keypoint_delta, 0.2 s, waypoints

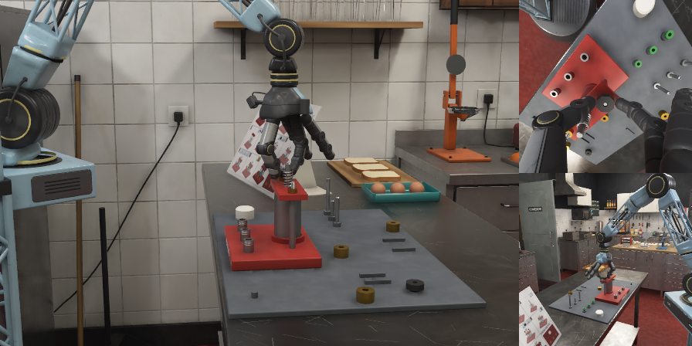R 55 281 1453, 1 100 0, 68 -1 73, 33, tips 0 -29 175, 30 119 162, 0 27 178, -30 125 156. Base. Camera 465, 0 20 98, 100 0 0

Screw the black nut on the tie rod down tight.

R500500500514500515487500486t500504500i500505496m500496500r500500501 B500500500
